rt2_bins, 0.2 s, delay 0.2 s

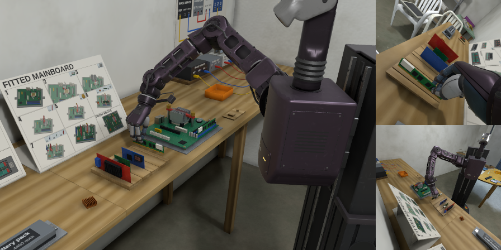R 460 -316 62, -4 -4 -100, 54 84 -5, 0, tips 13 33 104, 20 46 105, 5 46 105, -8 34 51, -18 33 47. Base. Camera 317 779 651, -1 -90 -43, -100 -1 5

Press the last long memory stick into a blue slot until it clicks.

0 126 126 143 128 128 124 255 128 128 128 128 128 128 128 128 128 128 129 127 128 129 127 128 128 128
